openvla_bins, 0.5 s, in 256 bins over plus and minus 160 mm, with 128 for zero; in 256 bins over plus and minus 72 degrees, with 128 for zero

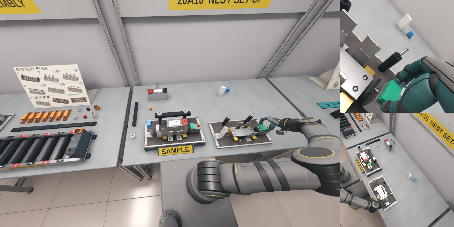R 563 83 689, -1 60 80, -8 -80 60, 32, tips 12 17 105, 17 61 105, 3 61 105. Base. Head -6 53. Camera 691, 0 -61 -80

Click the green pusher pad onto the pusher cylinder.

128 132 133 128 128 128 53 128 128 128 128 128 128 128 128 128 128 128 128 128 128
